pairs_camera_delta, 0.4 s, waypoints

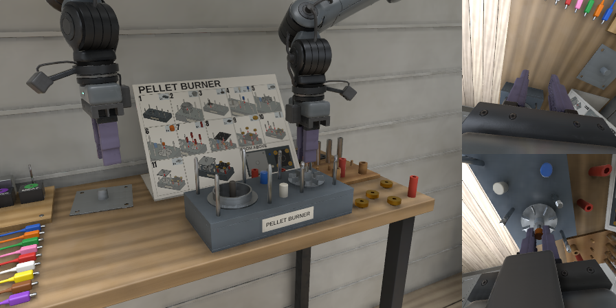R 166 2 782, 4 95 31, -30 -28 91, 15. L -212 0 617, 3 95 31, -50 -25 83, 36. Base. Camera 373, -3 -95 -31

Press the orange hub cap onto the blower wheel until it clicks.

R: position x=+0 y=+2 z=+1 rotation rx=+0.0 ry=+0.0 rz=+0.2 grip=-7 | base forward=+0 left=+0 turn_left=+0.0
